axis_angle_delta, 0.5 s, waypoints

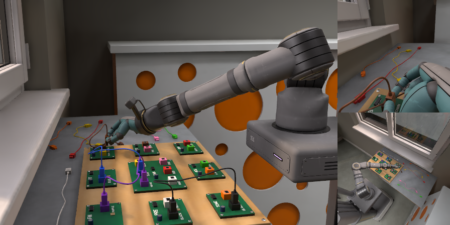R 580 -44 848, 79 -3 -61, 2 -100 7, 3, tips 15 27 90, 15 49 92, 6 38 53. Base. Camera 582 909 1133, -17 -96 -22, -98 18 -1

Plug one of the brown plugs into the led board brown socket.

position: 0.9 -0.9 0.4; gripper: 0.0; thumb: 0.0 0.4 -0.1; index: 0.0 -0.5 -0.2; middle: 0.0 0.0 0.0
